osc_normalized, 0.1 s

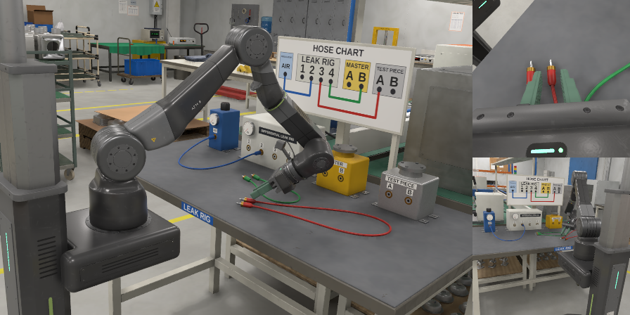R 482 -74 37, -42 67 -62, 85 53 0, 27. Base. Camera -491 -1040 549, 65 71 -28, 75 -66 5

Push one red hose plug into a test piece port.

[-0.013, 0.022, -0.033, 0.000, 0.000, 0.000, 0.50, 0.000, 0.000, 0.000]
